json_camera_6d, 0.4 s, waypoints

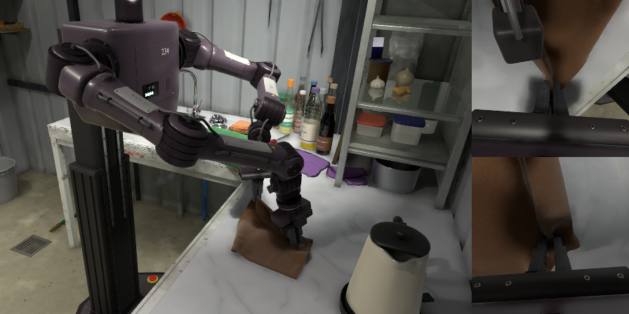R 176 243 1061, 21 87 44, 82 -41 40, 10. L 66 126 1153, -1 93 37, -98 7 -20, 3. Camera 676, 5 -91 -42
{"right": {"position": [0.176, 0.243, 1.061], "rotation": [-0.532, -0.279, 0.800, 0.820, -0.405, 0.404], "gripper": 0.010}, "left": {"position": [0.066, 0.126, 1.153], "rotation": [0.214, 0.361, -0.908, -0.977, 0.072, -0.201], "gripper": 0.003}}

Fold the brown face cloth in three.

{"right": {"position": [0.176, 0.244, 1.061], "rotation": [-0.532, -0.278, 0.800, 0.821, -0.402, 0.406], "gripper": 0.041}, "left": {"position": [0.066, 0.126, 1.153], "rotation": [0.213, 0.362, -0.908, -0.977, 0.072, -0.200], "gripper": 0.000}}
